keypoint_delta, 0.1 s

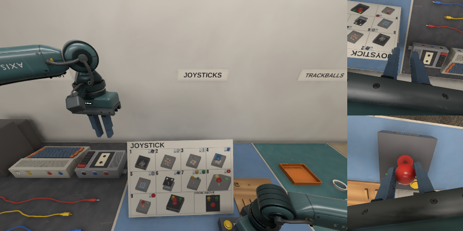R 226 539 165, -1 100 -1, -94 -1 -33, 34. L -203 250 322, -1 100 0, -100 -1 9, 21. Base. Camera 629, 0 51 86, 100 0 0

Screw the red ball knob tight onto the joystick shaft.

R500502501498500474502500526 L500500500 B500500500
